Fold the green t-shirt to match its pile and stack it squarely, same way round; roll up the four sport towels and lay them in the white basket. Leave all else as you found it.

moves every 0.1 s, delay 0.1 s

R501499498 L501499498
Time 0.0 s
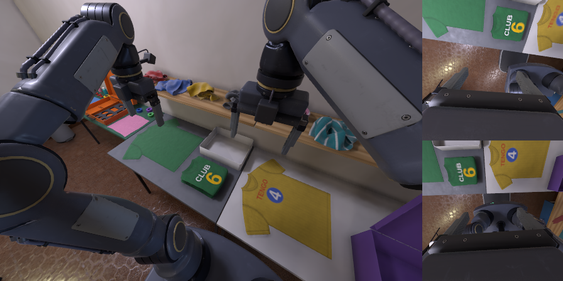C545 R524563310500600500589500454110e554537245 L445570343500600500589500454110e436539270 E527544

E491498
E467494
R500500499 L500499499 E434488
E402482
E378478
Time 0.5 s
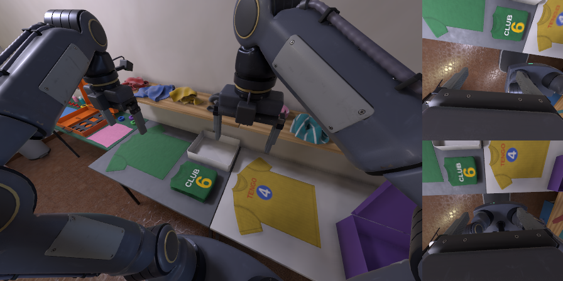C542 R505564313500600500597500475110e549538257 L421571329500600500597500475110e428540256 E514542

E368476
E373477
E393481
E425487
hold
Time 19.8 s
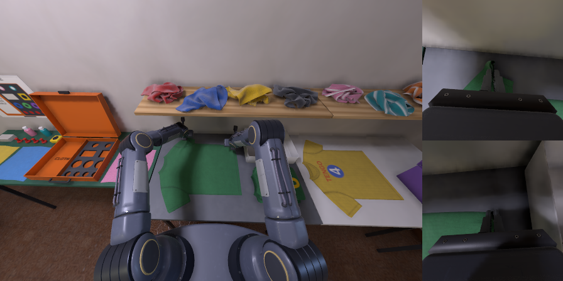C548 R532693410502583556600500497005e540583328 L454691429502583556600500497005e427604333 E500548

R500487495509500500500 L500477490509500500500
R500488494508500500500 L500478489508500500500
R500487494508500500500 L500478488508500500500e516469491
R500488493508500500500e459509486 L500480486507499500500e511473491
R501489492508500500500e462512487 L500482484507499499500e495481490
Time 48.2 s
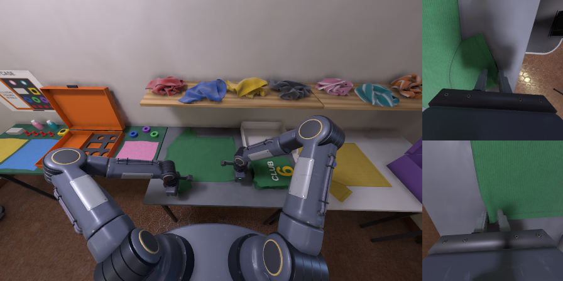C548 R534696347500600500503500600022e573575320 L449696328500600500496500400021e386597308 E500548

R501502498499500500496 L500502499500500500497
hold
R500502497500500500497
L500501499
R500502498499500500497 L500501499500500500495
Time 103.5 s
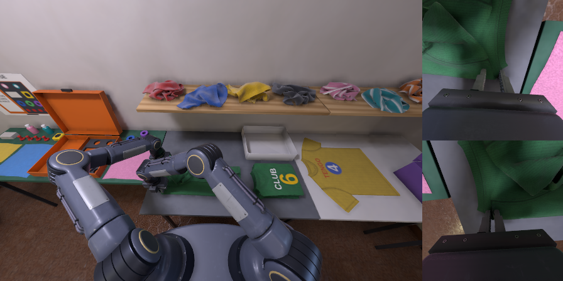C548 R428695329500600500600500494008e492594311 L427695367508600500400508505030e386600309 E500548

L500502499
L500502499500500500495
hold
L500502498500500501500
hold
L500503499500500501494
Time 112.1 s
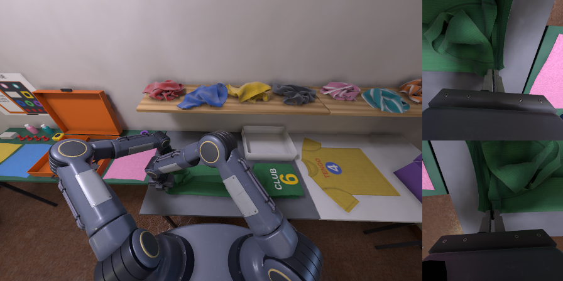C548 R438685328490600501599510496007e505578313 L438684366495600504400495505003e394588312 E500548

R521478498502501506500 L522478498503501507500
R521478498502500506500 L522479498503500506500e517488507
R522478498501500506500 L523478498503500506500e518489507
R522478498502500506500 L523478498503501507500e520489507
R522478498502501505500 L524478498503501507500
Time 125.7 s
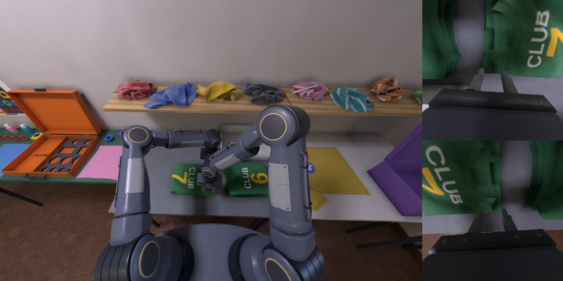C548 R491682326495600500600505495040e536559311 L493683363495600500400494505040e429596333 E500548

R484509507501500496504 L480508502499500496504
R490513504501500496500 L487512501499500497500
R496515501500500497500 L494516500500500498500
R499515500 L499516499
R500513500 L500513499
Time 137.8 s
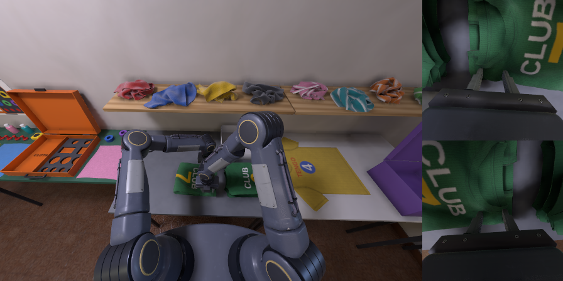C548 R492694328500600500600500495044e528566315 L492693364499600500400499505044e428602334 E500548

R500500499500500502500 L499501499501500505500
R499500499501500502495 L499500499501500504495
R498500499 L498500499500500502500
R498500499500500501490 L497500500500500501490
R497501499 L497500500
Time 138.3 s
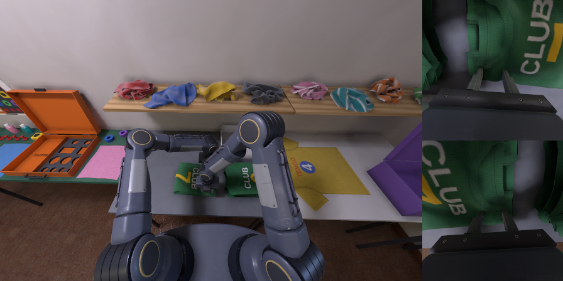C548 R491694328497600501600503495035e528566315 L491693364493600500400493505044e431601334 E500548

R498501499500500500494 L497500500500500500490
R497500499 L498500499500500500493
R498500500500500500494 L498500499500500500490
R497500500 L498500499
R497501499500500500494 L497500499500500500492
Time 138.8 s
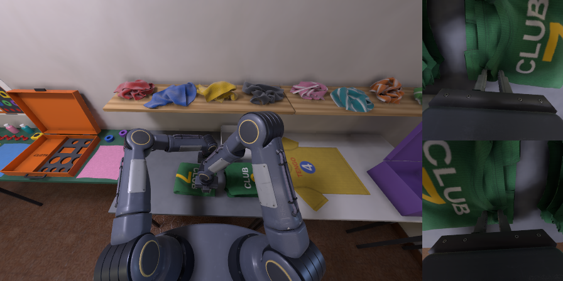C548 R490694328497600501600503495023e528566316 L490693364493600500400493505024e430601334 E500548

R497500499 L497500499
R498500499500500500493 L497501499500500500494
R498501499 L497501499
R497501499500500500496 L497500499500500500495
R497500499 L497500500
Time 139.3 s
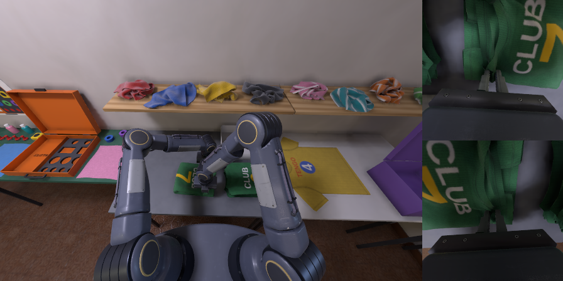C548 R488694328497600501600503495008e527567316 L488693364493600500400493505010e429601334 E500548

R497500499 L497501500500500499495
R497501500 L497501499500500500495
R497501500 L497500499
R498500499
hold
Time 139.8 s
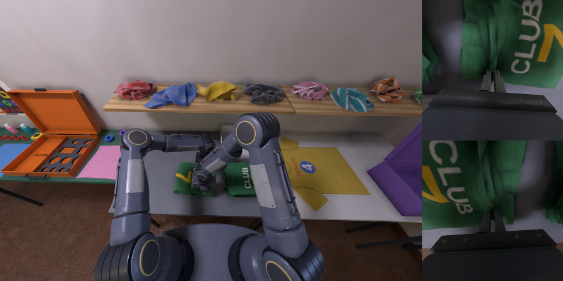C548 R487694328497600500600503495008e526567316 L487693364493600500400493505006e428600333 E500548

R500500499
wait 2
R500497499 L500497500
R501494499 L501494499
R502492499 L502492499
R503492499500500500495 L503492499
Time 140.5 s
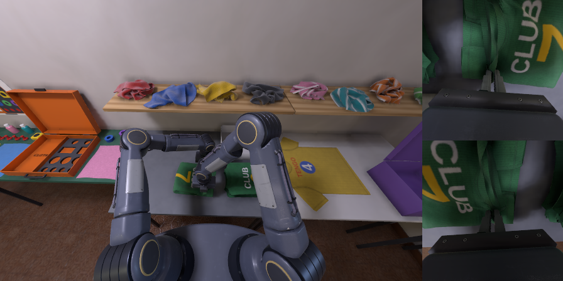C548 R487692328497600501600503495007e527566315 L487692364493600500400493505006e428599333 E500548

R504495499 L505494500
R506498499 L507497500
R508500499 L509500499
R509500499 L510502498
R509501499 L509502499
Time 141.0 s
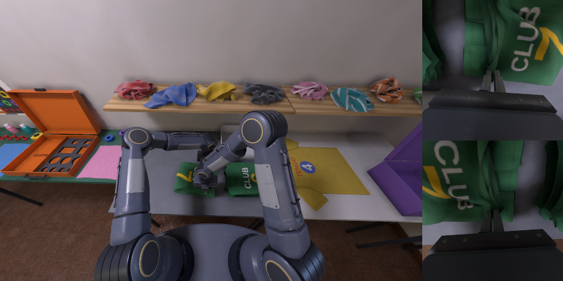C548 R490691328497600501600503495004e529564314 L490690364493600500400493505006e430599333 E500548

R507501499 L508501499
R504501499
hold
hold
hold
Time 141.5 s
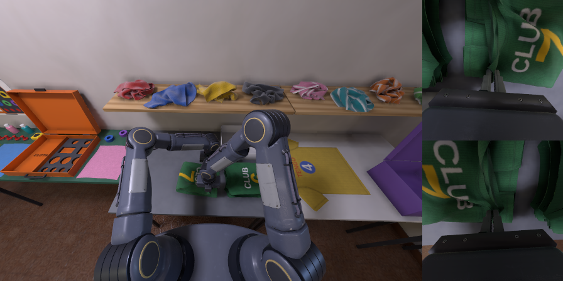C548 R492691328497600501600503495004e531564315 L493691364493600500400493505006e433599334 E500548

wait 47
R499495499 L499496500
R497490499500500501500 L497491500
R494486499 L495485500501500499500
R493483499500500502500 L494481500
R492480499500500502500 L493480500
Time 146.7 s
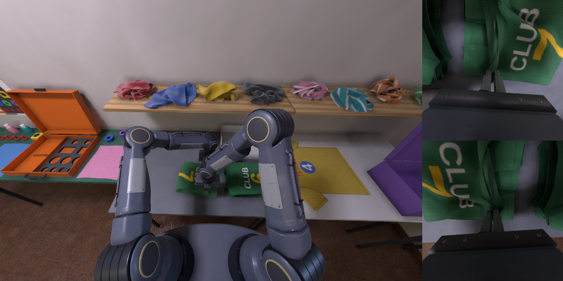C548 R490687328496600501600504495004e533561313 L491686364494600501400494505006e430595332 E500548

R493480498500500502500 L493480500500500501500e492493496
R492480499500500503500 L492480500500500502500
R492480499500500503500 L492480500500501503500
R492480499500500504500 L492480500500500503500
R493481499500500504500 L492480500500500503500
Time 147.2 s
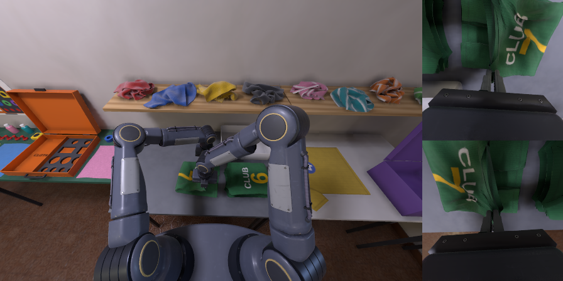C548 R486676328490600501599510495004e539556309 L487676364491600501401490506006e427590330 E500548

R494485499 L494484500500500503500
R495488499500500502500 L496488501501500503500
R498494499 L498494500
hold
hold
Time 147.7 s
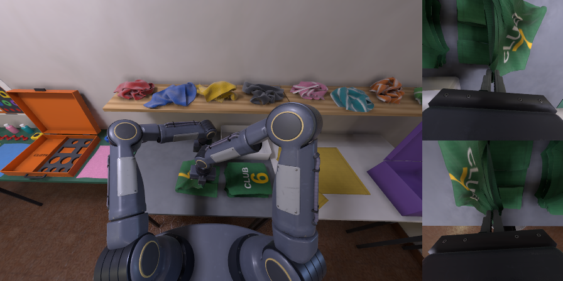C548 R484670328486599501599514495004e541555307 L484670365487599501401486505006e427586329 E500548

hold
L500499499
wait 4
R502501498 L504501499500500499500
R504504498500501499500 L507504499
R507507499500501498500 L511507498499501499500
R509509499500501498500 L514509498499501498500
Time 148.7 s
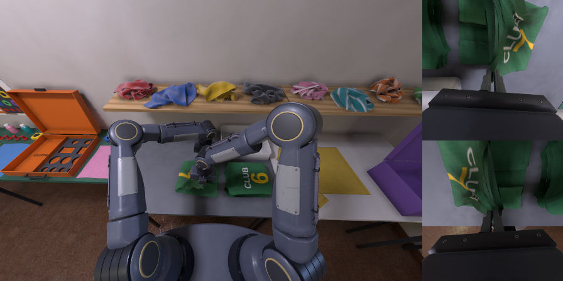C548 R484671328487599501599513494004e541555307 L486671365488599501401487505006e428587329 E500548

R509510498500501498500 L514511497500501497500
R509511498500501497500 L513511497500501497500
R508512498500501497500 L512512497500501498500
R507512498500501498500e496507506 L510512498500501498500
R507513498500501498500e496507507 L509513498500501497500
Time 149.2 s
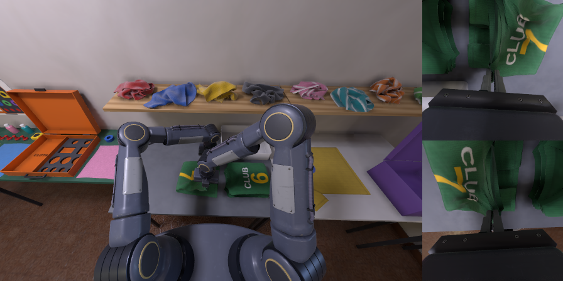C548 R489677327492600501599508493004e538556309 L493677364492600500401492507006e432591331 E500548

R507513498500501497500 L507514498500500497500
R506514498500500497500 L507514498500500497500
R506515499500501497500 L506514498500501497500e500514504
R505516499500501498500 L506515498500501497500
R505517498500501498500 L505516498500501497500
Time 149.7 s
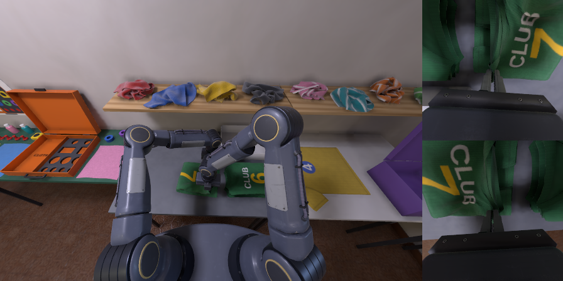C548 R492685327497600501600503491004e534560312 L497685363497600500400497508006e433597333 E500548

R504513498500500498500 L503513499
R503509499500500498500 L502509499500500498500
R501505499 L501504499
hold
hold
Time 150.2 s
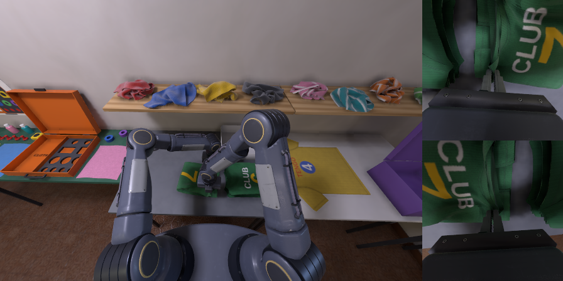C548 R494691327500600500600500490004e529563314 L498691363500600499400501509006e432601334 E500548

hold
hold
R502499499500500500513 L501499499501500501511
R503498500500500500532 L502499499501501501530
R504498499 L502498499
R504498499500500500540 L502498499500500500540
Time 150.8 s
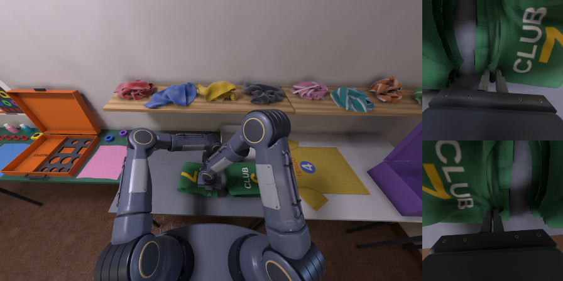C548 R495691327500600500600500490015e530563313 L499691363500600500400499510027e433600334 E500548

R504497499500500500540 L502497499500500500528
R504497499
hold
R501499499
hold
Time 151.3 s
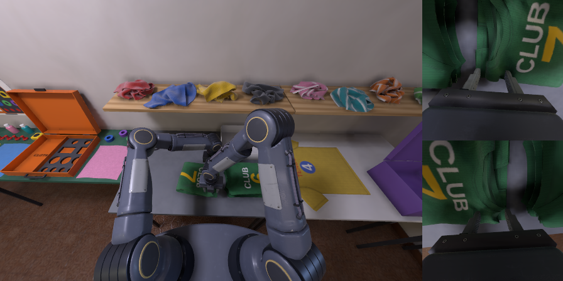C548 R497690326500600500600500490055e531562313 L499690363500600500400500510055e433600334 E500548

hold
R500501500500500501500 L500501499500500501500
R499503500500500502500 L500503500501499502500
R499504500500500503500 L501504500501499503500
R499504499500500503500 L500503499500500503500
R499504499501500503500 L500503499500500503500
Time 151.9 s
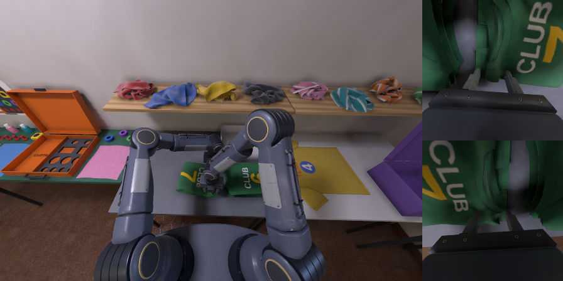C548 R496692327496600500599504490055e532563314 L499692363496600501401496509055e436601335 E500548

R499504500501500503500 L500503499
L500502499500500501500
L500501499500500501500
L500500499
hold
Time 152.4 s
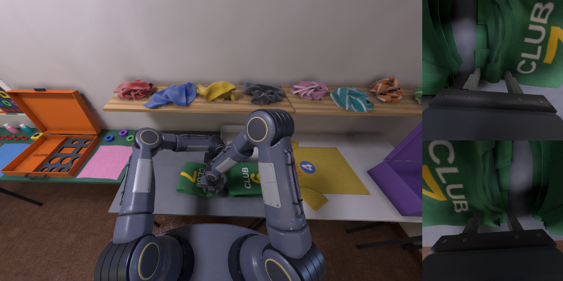C548 R496693327493600501599507491055e533564315 L499693363493600501401493509055e438601335 E500548

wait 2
R500500499
R499502499 L500501499
L500503499
R500502499 L500503499
R500502499 L500503499
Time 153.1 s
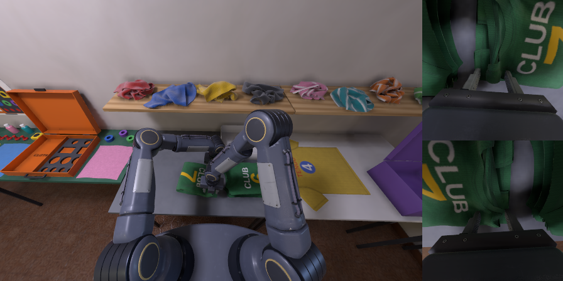C548 R496693327493600501599507490055e532564315 L499694363493600501401493509055e438601335 E500548

R500503499
hold
L499502499
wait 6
R500502499500500500495 L499502499500500500494
R499502499
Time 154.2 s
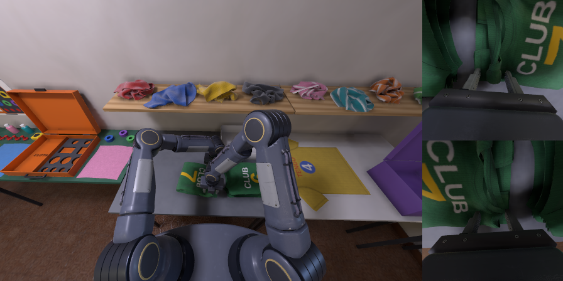C548 R496694327494600501599506491055e531565315 L499694363494600501401494509055e438602335 E500548

R499501499500500501490 L499502499500500500490
R499502500 L498502499
R499502500500500500492 L498502499500500500490
L499502499500500500493
R499502499500500500494 L499502499500500500490
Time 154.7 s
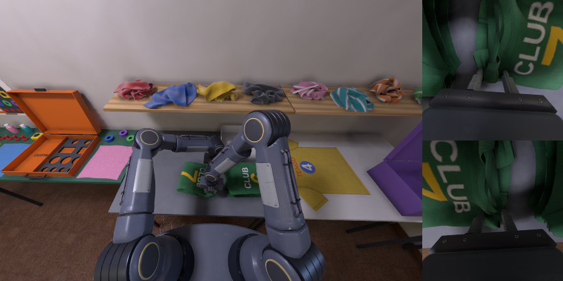C548 R495694327494600501599506491039e531565316 L499694363494600501401494509040e437602335 E500548

R499502499 L499503499
R499501499499500500493 L499502499500500500494
R498502499 L499502499
R499502499500500500493 L499503499500500500493
R499502499 L499502499
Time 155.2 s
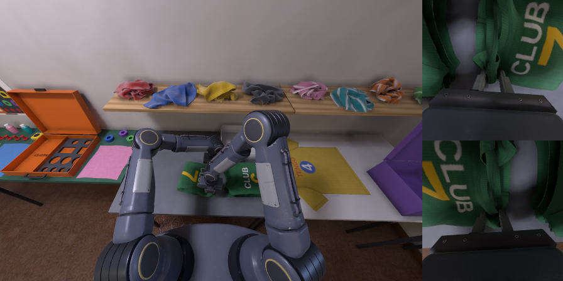C548 R494694327494600500599506491024e531565316 L498694363493600501401493509024e437602335 E500548

R500502499500500500494 L498502499500500500493
R499502499
R499503499500500500492 L498503500500500500492
R499502499
R500502499499500500494 L498502499501500500492
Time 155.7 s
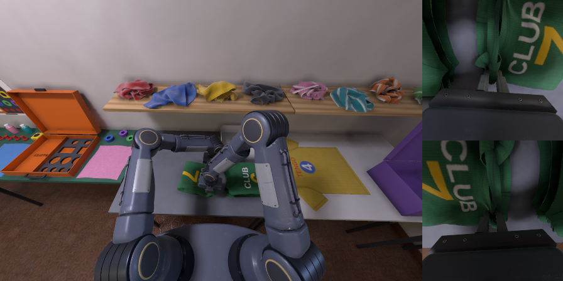C548 R494694328493600501599507491014e530565316 L498694363493600500401493509015e437601335 E500548

hold
R500503499500500500495 L498503500500500500494
R500502498500500499495 L498503500500500500494
R500502498 L497503500500500500495
L497503500500500500495
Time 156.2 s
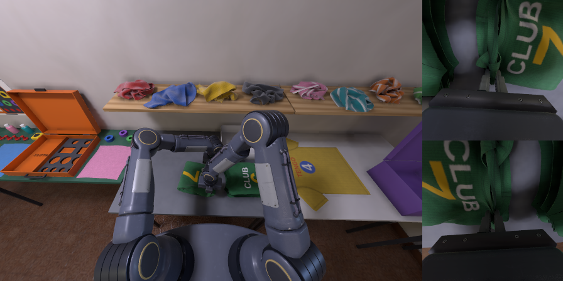C548 R493694328493600501599507491008e530565316 L497694363494600501401494509011e436601335 E500548

L498502499500500500495
hold
R500503499 L499503500
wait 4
R500498498 L498499499
R500492498 L497494499
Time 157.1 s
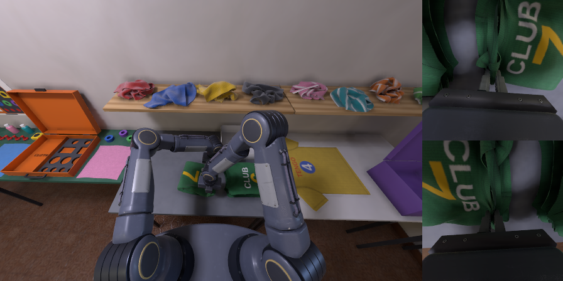C548 R493694328494600501599506491008e530565316 L497694363494600501401494509011e436601335 E500548

R499486497 L497487498
R497481497500500501500 L496482498500500501500
R496479497500500500500 L496480497500500500500
R496479497 L496479497500500499500
R495479497499500498500 L495479496500500498500
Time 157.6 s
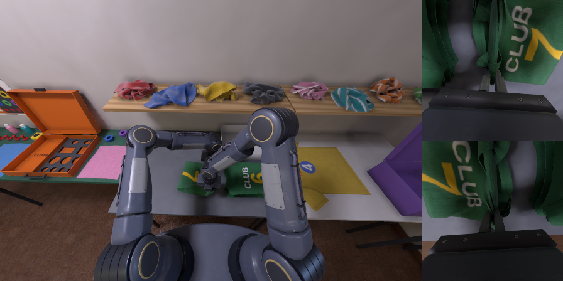C548 R492686327493600501599507491007e534560312 L495687362493600501401493509010e433596333 E500548

R495480496499500497500 L494480496500500497500
R493480496500500497500 L493480496500500497500
R492481495500500497500 L493480496500500497500e485493494
R494485496500500497500 L494484496
R496490497 L495489497500500499500
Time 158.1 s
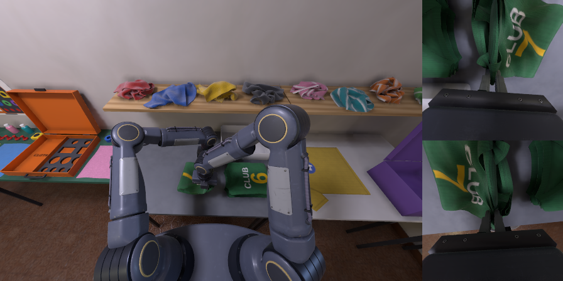C548 R489676325498600500600502491007e535555307 L492676361498600501400498509010e426590330 E500548

R498494498 L497494497
hold
hold
L501500500
hold
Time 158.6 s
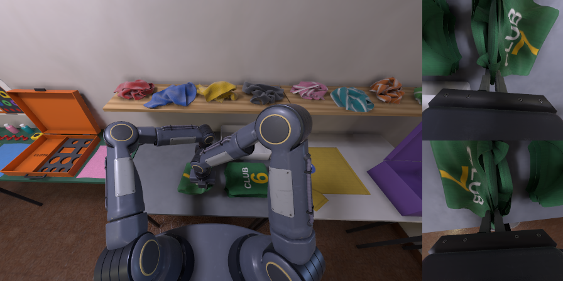C548 R487673324499600500600501491007e535554305 L490673360499600501400499509010e424588328 E500548

hold
R495493497 L498493498
R490486495 L494485496
R487478493 L491477493499500499500
R486473492500500499500 L489472492
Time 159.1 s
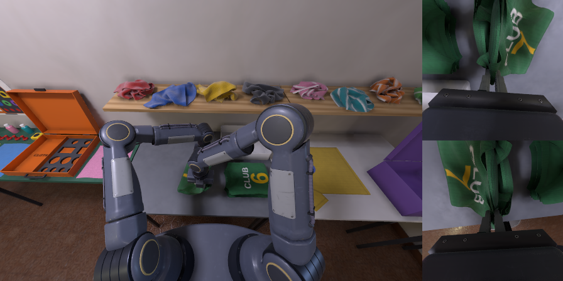C548 R484667323499600500600501491007e535552303 L488667359500600500400500509010e421584326 E500548

R488470491 L488470492
R491470490 L489470491500499500500
R496469491500497500500e513491489 L489469490500496500500
R501469490500492500500 L490468491500493500500
R507467489500488500500 L490466490500489500500e491483484
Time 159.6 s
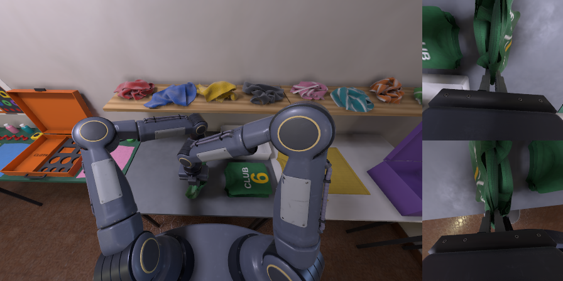C548 R480650318500600500600500496007e540546296 L482650354501600500400501503010e415574317 E500548

R510467489500486500500 L491467489499486501500
R512473492500485500500 L492472490499485501500
R513479495500484500500 L492478492500484500500
R512487498500485499500 L493487493500484500500
R512491501500484499500 L493491495500484500500
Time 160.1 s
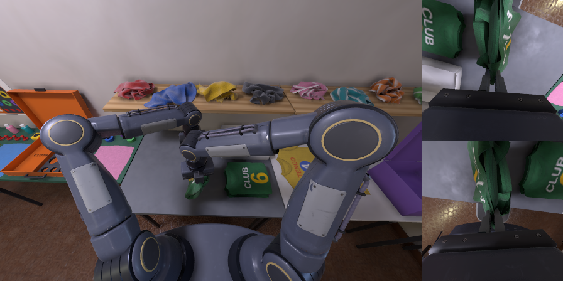C548 R485638315500600500598500522007e549543290 L477638350500600500402500478009e412566310 E500548

R512494502500484500500 L494494496500485500500
R514495503500485500500 L495495496500484500500
R514495503500485500500 L495495495500484501500
R512495504500484500500 L495495495500485501500
R512495505500484500500 L496495495500484500500
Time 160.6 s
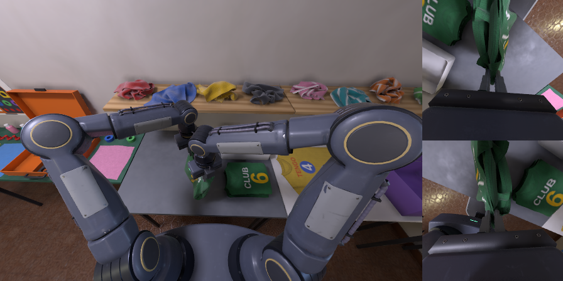C548 R492635317500600500587500549007e555542287 L474635348500600500413500451009e411562305 E500548

R511495505500485499500 L496495495500484500500
R511494505500484499500 L496494493500484500500
R511494505500484500500 L496493492500485500500
R511494506500485500500 L496493492500484500500e498495491
R510494506500485500500 L497494492500484500500
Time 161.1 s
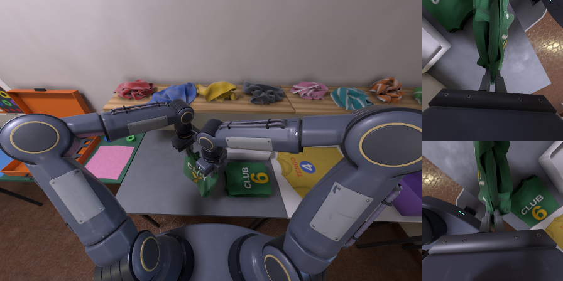C548 R498632320500600500569500572007e561542286 L472632345501600500431500427009e411557299 E500548

R509494507500484500500 L497494491500485501500
R509495507500484500500 L498495491499485501500
R509496507500484500500 L500496491500484500500
R508497508500485500500 L501497491500484500500
R507497508500485500500 L500496490500485500500
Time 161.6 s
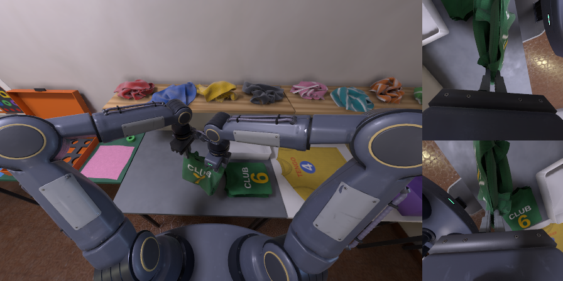C548 R503630325500600500545500589007e565543286 L471630341500600500456500410009e411553294 E500548

R507497508500484500500 L501497490500485500500
R507497508500484499500 L501497489500484500500
R507497508500485499500 L501498490500485500500
R504498505501491500500 L500498494500491500500
L500499497
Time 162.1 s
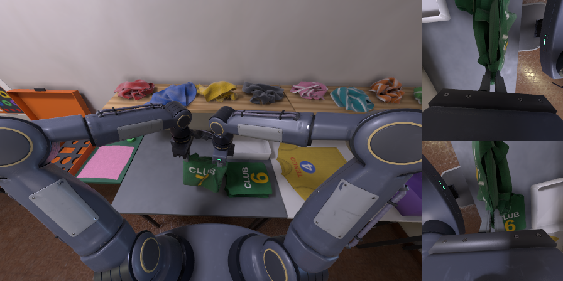C548 R506629330501600500518500598007e567544287 L471629336500600500483500402009e412549288 E500548

R500500499
hold
hold
hold
hold
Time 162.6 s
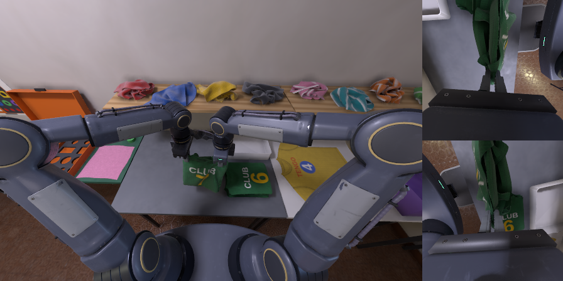C548 R506629330500600500517499598007e567544287 L471629336500600500483500401009e412549288 E500548

hold
R500499500500499500500 L501499498500499500500
R502499503499493500500 L501498494500493500500
R504498507499487501500 L501498490500487500500
R504498508500485501500e506506509 L502498489500484501500
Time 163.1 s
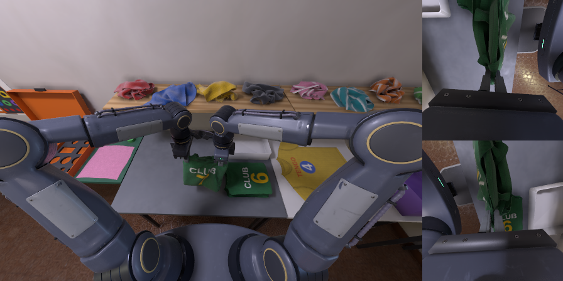C548 R507629331500600500510500599007e567545288 L471628335500600500490500401009e412549288 E500548

R502499508500485500500e504506510 L502499490500484501500
R501500509500484500500 L503499489500484500500
R501500509500484500500 L504499489500485500500
R501499509501484500500 L505499489500484500500
R501499509501484500500 L506500489500484500500
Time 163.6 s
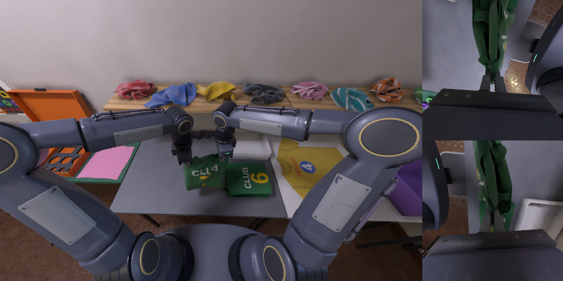C548 R508629336500600499481501598006e569548292 L473628329500600500519500402008e414546283 E500548

R501499508500484500500 L507500490500484500500
R501500508500484500500 L507499490500485500500
R500499508501485500500 L507499490500485500500
R500499507500485500500 L508499490500484500500
R500500507500485500500 L508499491500484500500
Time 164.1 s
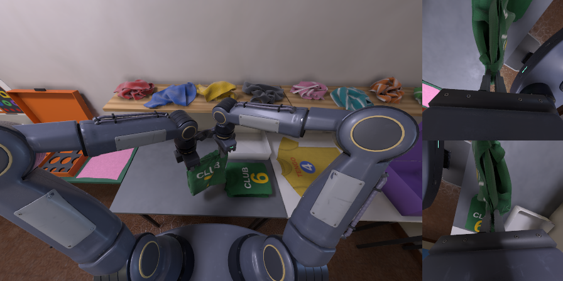C548 R508628342500600499451500587006e570551297 L477628324500600500550500413008e417544281 E500548

R499500508500485500500 L509500492500485500500
R498499507500484500500 L509500491500484500500
R497499507501484500500 L510499491500484500500
R496499506501484500500 L510499491500485499500
R495499506500484500500 L510499492500485499500
